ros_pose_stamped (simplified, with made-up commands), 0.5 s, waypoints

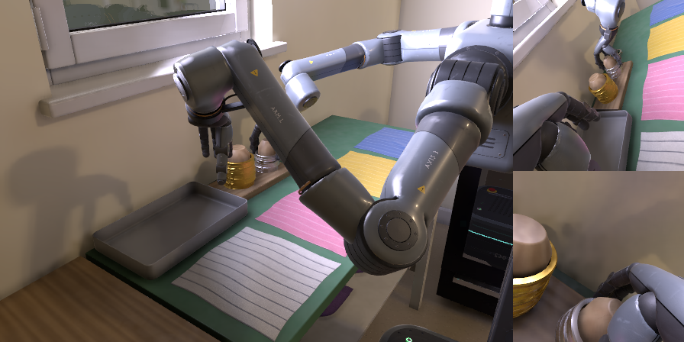R 598 2 854, 2 4 -100, 99 -13 2, 65, tips 17 6 123, 27 88 125, 6 89 125, -14 42 56. L 448 392 1005, 0 -1 -100, -60 80 -1, 96, tips 17 13 122, 29 -106 123, 6 -107 125, -18 -107 121. Base. Camera -34 967 1344, 52 -74 -43, -83 -56 -3
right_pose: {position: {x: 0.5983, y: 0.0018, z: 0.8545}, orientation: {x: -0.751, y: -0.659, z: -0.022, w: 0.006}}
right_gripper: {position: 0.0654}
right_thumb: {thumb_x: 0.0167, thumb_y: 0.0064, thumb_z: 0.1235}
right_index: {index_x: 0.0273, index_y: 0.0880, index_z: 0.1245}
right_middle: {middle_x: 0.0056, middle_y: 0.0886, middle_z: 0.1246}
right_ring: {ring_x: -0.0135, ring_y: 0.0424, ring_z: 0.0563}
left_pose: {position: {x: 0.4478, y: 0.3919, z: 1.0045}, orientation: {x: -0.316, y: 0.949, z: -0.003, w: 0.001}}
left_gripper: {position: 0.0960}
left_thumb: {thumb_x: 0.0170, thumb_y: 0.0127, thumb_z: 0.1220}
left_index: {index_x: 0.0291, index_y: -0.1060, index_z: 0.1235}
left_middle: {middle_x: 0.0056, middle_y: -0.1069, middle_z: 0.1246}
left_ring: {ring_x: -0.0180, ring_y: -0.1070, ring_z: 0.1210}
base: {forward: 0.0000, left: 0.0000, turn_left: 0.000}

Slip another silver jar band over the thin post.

right_pose: {position: {x: 0.5982, y: 0.0016, z: 0.8544}, orientation: {x: -0.754, y: -0.656, z: -0.022, w: 0.005}}
right_gripper: {position: 0.0699}
right_thumb: {thumb_x: 0.0169, thumb_y: 0.0037, thumb_z: 0.1234}
right_index: {index_x: 0.0274, index_y: 0.0910, index_z: 0.1244}
right_middle: {middle_x: 0.0056, middle_y: 0.0916, middle_z: 0.1247}
right_ring: {ring_x: -0.0133, ring_y: 0.0415, ring_z: 0.0570}
left_pose: {position: {x: 0.4474, y: 0.3920, z: 1.0046}, orientation: {x: -0.316, y: 0.949, z: -0.003, w: 0.001}}
